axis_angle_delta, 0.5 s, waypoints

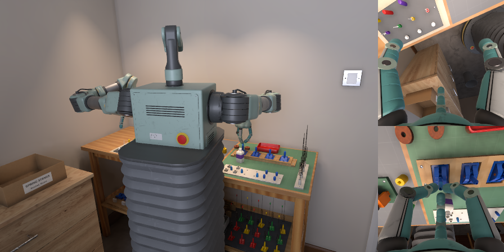R 617 -148 893, 0 -1 -100, -65 -76 1, 10, tips 0 -15 145, 11 6 145, -11 6 145. L 374 439 1038, 0 0 -100, 0 -100 0, 142, tips 0 82 147, 71 -41 147, -71 -41 147. Base. Camera -825 -401 1446, 88 37 -30, 37 -93 -5

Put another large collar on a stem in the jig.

right position: -2.7 0.5 4.3; rotation: 0.18 -0.97 0.18 0.1; gripper: 2.6; thumb: 0.0 -0.6 0.1; index: 0.7 0.5 0.2; middle: -0.7 0.4 0.2
left position: 0.0 0.0 0.0; rotation: 0.87 -0.48 0.15 0.1
base: 0.0 0.0 0.0
